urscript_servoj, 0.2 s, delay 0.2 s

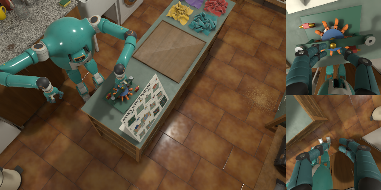R joints 119 98 -86 123 -69 89 -30, 387 -312 175, 1 0 -100, -18 -98 0, 28, tips 0 -23 145, 12 22 147, -12 22 147. L joints 111 49 -74 79 -80 95 -30, 556 119 150, 0 0 -100, 9 -100 0, 33, tips 0 26 145, 12 -24 146, -12 -25 146. Torso joints 441. Base. Camera 1199 -202 1520, -33 27 -91, 59 80 2
servoj([2.0753, 1.7066, -1.4967, 2.1388, -1.2098, 1.5579, -0.5236]) # right
rq_move(198) # right
set_thumb([0.000, -0.023, 0.145]) # right
set_index([0.012, 0.022, 0.147]) # right
set_middle([-0.012, 0.022, 0.147]) # right
servoj([1.9412, 0.8632, -1.2972, 1.3814, -1.3973, 1.6600, -0.5244]) # left
rq_move(188) # left
set_thumb([0.000, 0.026, 0.145]) # left
set_index([0.012, -0.024, 0.146]) # left
set_middle([-0.012, -0.025, 0.146]) # left
set_torso([0.441])
set_base([0.000, 0.000, 0.0000])

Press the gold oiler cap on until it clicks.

rq_move(197) # right
set_index([0.012, 0.023, 0.147]) # right
servoj([1.9553, 1.0481, -1.2412, 1.6681, -1.3214, 1.7028, -0.3990]) # left
rq_move(133) # left
set_thumb([0.000, 0.039, 0.145]) # left
set_index([0.012, -0.038, 0.147]) # left
set_middle([-0.012, -0.038, 0.146]) # left
